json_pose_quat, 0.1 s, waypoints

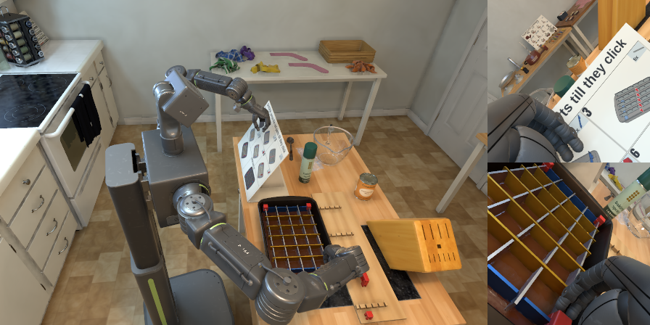R 488 -332 963, 4 -2 -100, 26 96 -1, 19, tips 12 23 105, 20 55 105, 5 55 105, -8 36 47, -18 35 43. L 442 227 1173, 5 -3 -100, -90 43 -6, 9, tips 13 -29 104, 20 -50 106, 5 -50 105, -8 -33 55, -18 -33 50. Base. Camera -1 -769 1894, 27 72 -64, 94 -33 3
{"right": {"position": [0.488, -0.332, 0.963], "rotation": [0.019, 0.132, 0.991, -0.008], "gripper": 0.019, "thumb": [0.012, 0.023, 0.105], "index": [0.020, 0.055, 0.105], "middle": [0.005, 0.055, 0.105], "ring": [-0.008, 0.036, 0.047], "little": [-0.018, 0.035, 0.043]}, "left": {"position": [0.442, 0.227, 1.173], "rotation": [0.014, -0.535, 0.845, -0.028], "gripper": 0.009, "thumb": [0.013, -0.029, 0.104], "index": [0.020, -0.050, 0.106], "middle": [0.005, -0.050, 0.105], "ring": [-0.008, -0.033, 0.055], "little": [-0.018, -0.033, 0.050]}, "base": [0.000, 0.000, 0.000]}

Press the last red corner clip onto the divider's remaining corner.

{"right": {"position": [0.489, -0.335, 0.990], "rotation": [0.017, 0.131, 0.991, -0.008], "gripper": 0.022, "thumb": [0.012, 0.021, 0.105], "index": [0.020, 0.057, 0.105], "ring": [-0.008, 0.035, 0.047], "little": [-0.018, 0.034, 0.044]}, "left": {"position": [0.443, 0.226, 1.173], "rotation": [0.012, -0.537, 0.843, -0.029], "thumb": [0.013, -0.028, 0.104], "index": [0.021, -0.050, 0.106], "ring": [-0.008, -0.034, 0.055], "little": [-0.018, -0.033, 0.049]}}
